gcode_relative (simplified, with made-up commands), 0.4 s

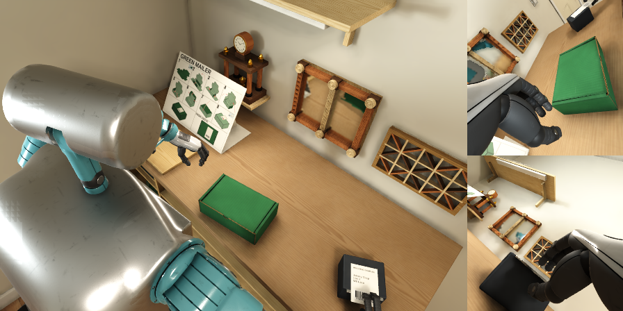R 386 -482 79, 76 37 -54, 49 24 84, 34, tips 15 22 125, 21 71 125, 4 71 125. L 417 196 158, 6 -7 -100, -64 77 -9, 29, tips 15 -24 124, 21 -69 125, 4 -69 125. Base. Camera -79 -398 1000, 53 44 -73, 64 -77 0

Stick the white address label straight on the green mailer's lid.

T1 G91 G1 X4.1 Y2.0 Z0.1 A0.0 B0.0 C0.0 S33.6
T2 G91 G1 X0.0 Y0.0 Z0.0 A0.0 B0.0 C0.0 S28.9
